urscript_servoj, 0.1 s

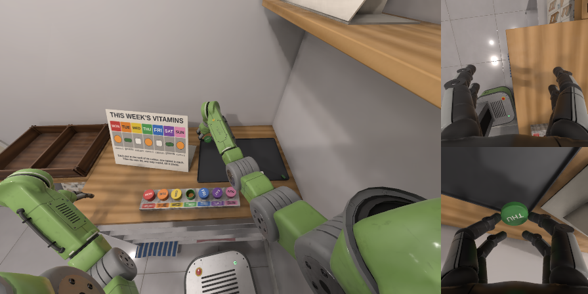R joints -12 43 13 51 149 104 54, 735 -51 77, 35 10 -93, -27 96 0, 44, tips 18 -29 147, 18 30 147, -18 21 146, -18 -22 145. L joints 40 -22 75 71 116 141 -116, 384 503 107, 8 27 -96, 96 -29 0, 126, tips 18 74 147, 18 -74 147, -18 -74 147, -18 74 147. Torso joints 713. Base. Camera 110 -13 697, 64 -12 -76, -19 -98 0
servoj([-0.2104, 0.7586, 0.2245, 0.8962, 2.5932, 1.8182, 0.9409]) # right
rq_move(167) # right
set_thumb([0.018, -0.029, 0.147]) # right
set_index([0.018, 0.030, 0.147]) # right
set_middle([-0.018, 0.021, 0.146]) # right
set_ring([-0.018, -0.022, 0.145]) # right
servoj([0.7035, -0.3789, 1.3040, 1.2332, 2.0205, 2.4688, -2.0274]) # left
rq_move(0) # left
set_thumb([0.018, 0.074, 0.147]) # left
set_index([0.018, -0.074, 0.147]) # left
set_middle([-0.018, -0.074, 0.147]) # left
set_ring([-0.018, 0.074, 0.147]) # left
set_torso([0.713])
set_base([0.000, 0.000, 0.0000])

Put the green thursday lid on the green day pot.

servoj([-0.2093, 0.6387, 0.3412, 1.0132, 2.5587, 1.9884, 0.7300]) # right
rq_move(198) # right
set_thumb([0.018, -0.021, 0.145]) # right
set_index([0.018, 0.020, 0.145]) # right
set_middle([-0.018, 0.018, 0.145]) # right
set_ring([-0.018, -0.019, 0.144]) # right
servoj([0.7039, -0.3800, 1.3046, 1.2342, 2.0207, 2.4691, -2.0280]) # left
set_base([0.000, 0.000, -0.0002])
